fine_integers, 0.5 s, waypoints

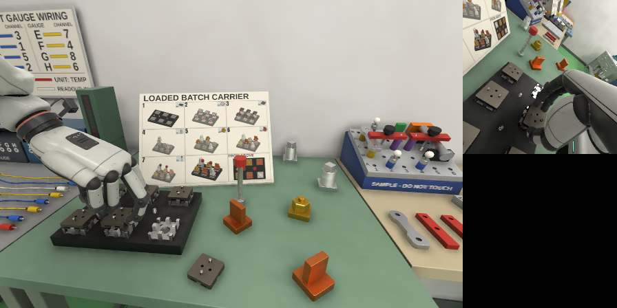R 459 174 892, 1 -1 -100, 3 -100 1, 45, tips 22 31 177, 34 97 178, 9 98 177, -15 61 80, -31 60 73. Base. Camera 127 -115 1180, 91 13 -40, 14 -99 -1
45893,17406,89184,31341,445,94,4548,2178,3062,17673,3432,9709,17793,858,9770,17693,-1464,6093,7956,-3130,5975,7257,0,0,0

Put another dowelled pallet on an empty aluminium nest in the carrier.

45914,17205,88768,31348,616,30,3087,2459,5170,17262,3276,8537,17505,892,9166,17490,-1417,6076,7891,-3042,5923,7286,26,-3,-2
